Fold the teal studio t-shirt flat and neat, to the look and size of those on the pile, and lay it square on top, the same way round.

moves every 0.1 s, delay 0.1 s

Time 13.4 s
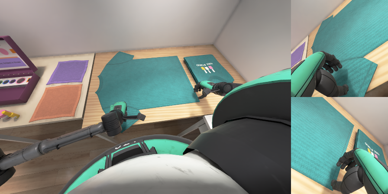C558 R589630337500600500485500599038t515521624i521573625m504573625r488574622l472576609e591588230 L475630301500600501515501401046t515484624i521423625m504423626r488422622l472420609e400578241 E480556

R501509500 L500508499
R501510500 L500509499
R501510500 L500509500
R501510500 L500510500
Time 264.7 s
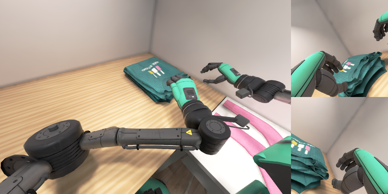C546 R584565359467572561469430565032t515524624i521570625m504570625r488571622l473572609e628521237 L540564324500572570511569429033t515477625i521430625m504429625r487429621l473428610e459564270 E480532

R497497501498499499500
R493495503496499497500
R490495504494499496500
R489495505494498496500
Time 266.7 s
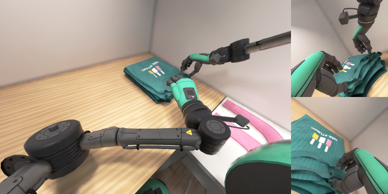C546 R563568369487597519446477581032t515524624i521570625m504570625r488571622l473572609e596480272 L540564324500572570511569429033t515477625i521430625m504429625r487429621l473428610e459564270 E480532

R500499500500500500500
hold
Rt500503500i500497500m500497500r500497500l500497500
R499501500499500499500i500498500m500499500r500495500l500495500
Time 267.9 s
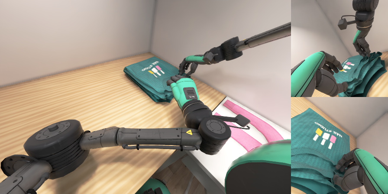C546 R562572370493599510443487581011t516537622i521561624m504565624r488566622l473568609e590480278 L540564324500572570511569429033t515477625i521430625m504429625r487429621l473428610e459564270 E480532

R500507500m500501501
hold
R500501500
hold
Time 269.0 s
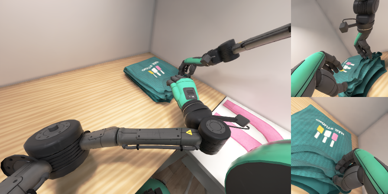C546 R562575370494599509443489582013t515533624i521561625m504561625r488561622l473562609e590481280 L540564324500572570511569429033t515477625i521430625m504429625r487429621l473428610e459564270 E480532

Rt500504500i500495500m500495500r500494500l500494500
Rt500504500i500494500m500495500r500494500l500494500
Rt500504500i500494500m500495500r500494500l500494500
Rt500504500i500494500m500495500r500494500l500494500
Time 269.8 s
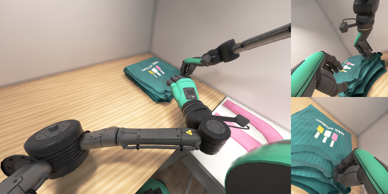C546 R562575370494599509443489582000t514537626i522551626m504551627r488547621l472549610e590481280 L540564324500572570511569429033t515477625i521430625m504429625r487429621l473428610e459564270 E480532

Rt503525490i498485494m501493495
Rt504533484i497480491m501490494
hold
hold
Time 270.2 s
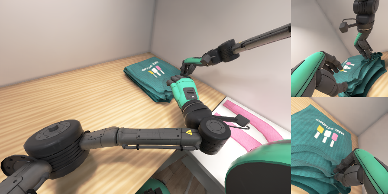C546 R562575370494599509443489582000t513540625i522549625m504551626r488547621l472549610e590481280 L540564324500572570511569429033t515477625i521430625m504429625r487429621l473428610e459564270 E480532

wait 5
R501498499502500502500
R502497498504500503500
R503497496506500504500
R503497496507500505500
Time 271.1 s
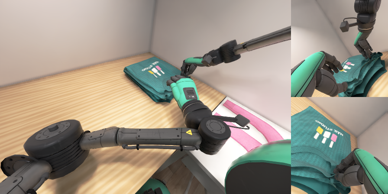C546 R562574370492599512443486581000t513540625i522549625m504550626r488547621l472549610e593482278 L540564324500572570511569429033t515477625i521430625m504429625r487429621l473428610e459564270 E480532

R503497496509501506500
R504498496509501506500
R504499495510501507500
R504499495510501507500
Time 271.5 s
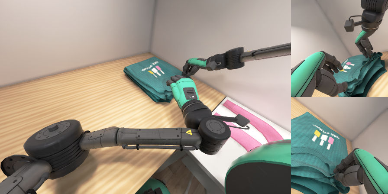C546 R563573369484596523446472579000t513540625i522549625m504550626r488547621l472549610e606489271 L540564324500572570511569429033t515477625i521430625m504429625r487429621l473428610e459564270 E480532

R504500494511501507500
R504500494511501507500i497483492
R503501495510500507500
R503501496509501506500
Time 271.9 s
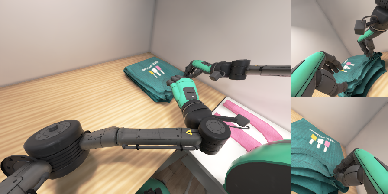C546 R565573367476589538451455575000t513540625i522549625m504550626r488547621l472549610e620506262 L540564324500572570511569429033t515477625i521430625m504429625r487429621l473428610e459564270 E480532

R502501496508501505500
R502501497507501505500
R503501497507501505500
R504501496507501505500
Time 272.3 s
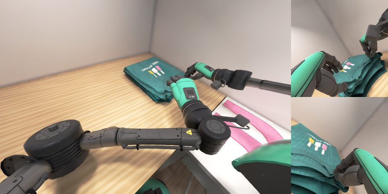C546 R566573366469582548455443569000t513540625i521549625m504550626r488547621l472549610e627521255 L540564324500572570511569429033t515477625i521430625m504429625r487429621l473428610e459564270 E480532

R503501496508501505500e504528486
R502502496507500505500e503526487
R502503497507500504500e501523491
R501501498505500503500
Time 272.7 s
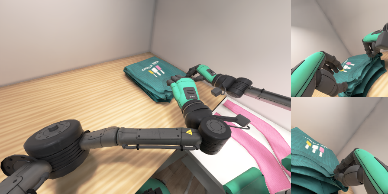C546 R567573365464574556460433563000t513540625i521549625m504550626r488547621l472549610e628533249 L540564324500572570511569429033t515477625i521430625m504429625r487429621l473428610e459564270 E480532

hold
hold
hold
R500501499501500501500
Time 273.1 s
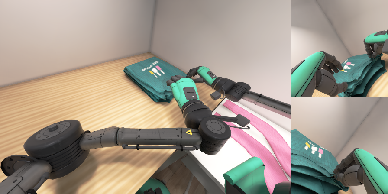C546 R567574364462571560462429560000t513540625i521549625m504550626r488547621l472549610e629537248 L540564324500572570511569429033t515477625i521430625m504429625r487429621l473428610e459564270 E480532

R501502498502500501500
R503503497503500502500
R504503496503500502500
R504504495504500502500
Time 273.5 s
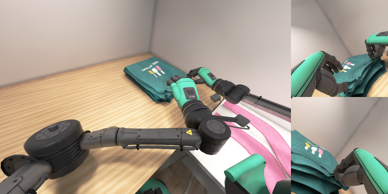C546 R567575364461568562464427558000t513540625i521549625m504550626r488547621l472549610e628539247 L540564324500572570511569429033t515477625i521430625m504429625r487429621l473428610e459564270 E480532

R504504495504500502500
R503503495504500502500
R503504495503500502500
R502503496502500502500
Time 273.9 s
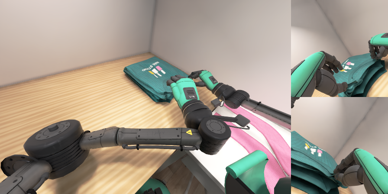C546 R569576362459564565466423554000t513540625i521549625m504550626r488547621l472549610e628543244 L540564324500572570511569429033t515477625i521430625m504429625r487429621l473428610e459564270 E480532

R502503497502500502500
hold
hold
hold
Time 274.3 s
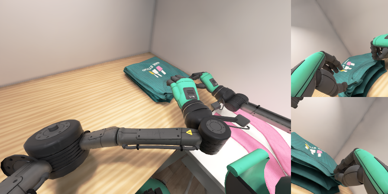C546 R569577361458562567467421552000t513540625i521549625m504550626r488547621l472549610e628544242 L540564324500572570511569429033t515477625i521430625m504429625r487429621l473428610e459564270 E480532

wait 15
Rt505529487i498484493m501492496r500501500
Rt504516493i499494497m500500498r499507501l498507501
Rt503496499i500511501m500514501r499515501l499515501
Rt502485500i500518501m500517500r499520502l499523500
Rt503484500i500521500m501515500r501513500l501517499
Rt501486500i500515499m500509499r501508499l501507499
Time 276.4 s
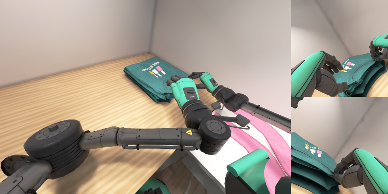C546 R569577361458562567467421552007t514537624i521556626m504561626r487560622l471563611e628544243 L540564324500572570511569429033t515477625i521430625m504429625r487429621l473428610e459564270 E480532

Rt500495500i500506499r501504499l501502499
Rt500499500
Ri500499500r500502500
hold
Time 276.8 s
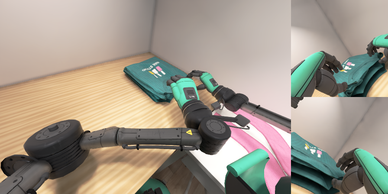C546 R569577361458562567467421552031t515524624i521570625m504570625r488569622l472572609e628544242 L540564324500572570511569429033t515477625i521430625m504429625r487429621l473428610e459564270 E480532

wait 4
R501499499
R504498495499501499500
R507497492498501498500
R508496490498501498500
R508496490497501498500
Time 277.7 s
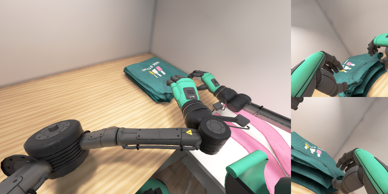C546 R571577359459563566467422554031t515524624i521569625m504570625r488570622l472572609e628543240 L540564324500572570511569429033t515477625i521430625m504429625r487429621l473428610e459564270 E480532

R507495491496501498500
R505493493495501497500
R503492496494502497500
R502491498492502496500
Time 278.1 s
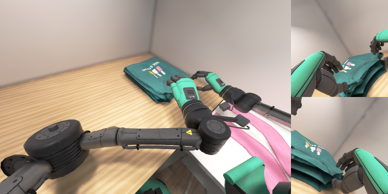C546 R574575356462568563465426558031t515524624i521569625m504570625r488570622l472572609e629537236 L540564324500572570511569429033t515477625i521430625m504429625r487429621l473428610e459564270 E480532

R502490498492503496500
R501489498492503495500
R501487499492503496500
R500487499492502496500
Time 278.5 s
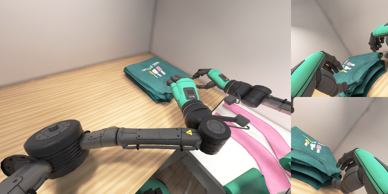C546 R575571355469576557464435567031t515524624i521569625m504570625r488570622l472572609e629527236 L540564324500572570511569429033t515477625i521430625m504429625r487429621l473428610e459564270 E480532

R500487500493502496500
R500487500493502496500
R500487500493502497500
R499488500494502497500
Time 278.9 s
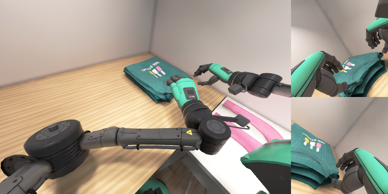C546 R575566354475584549463445575031t515524624i521569625m504570625r488570622l472572609e626511239 L540564324500572570511569429033t515477625i521430625m504429625r487429621l473428610e459564270 E480532

R499489501495502497500
R499491501496501497500
R500494500
hold
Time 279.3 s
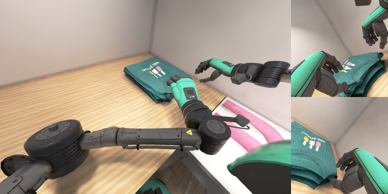C546 R575562354480588543462453580031t515524624i521569625m504570625r488570622l472572609e620498242 L540564324500572570511569429033t515477625i521430625m504429625r487429621l473428610e459564270 E480532

R500499500
R500500500
Rt501501500i500502500
Rt520510499i501512501m500508502r500502500
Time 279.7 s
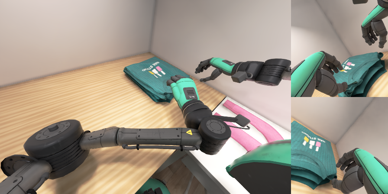C546 R575562354480588542462453580031t515524624i521569625m504570625r488570622l472572609e619497243 L540564324500572570511569429033t515477625i521430625m504429625r487429621l473428610e459564270 E480532

Rt543529489i503541495m500526505r499512502l498506500
Rt550548474i505563480m500558496r497543498l494520497
Rt531560459i505558473m501569480r496559487l489540486
Rt498557458i502530481m501550478r496558475l490542479
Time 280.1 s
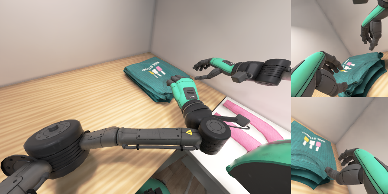C546 R575562354480588542462453580039t556548616i524608622m504597630r486585624l470579609e619497243 L540564324500572570511569429033t515477625i521430625m504429625r487429621l473428610e459564270 E480532

Rt490534472i501510490m501524484r498535478l495527483
Rt487516488i500505494m500510491l499511490
Rt494504499m500507493r500506494l499504495
Rl499504495 L498499499t500503500i500497500m500497500r500497500l500496500
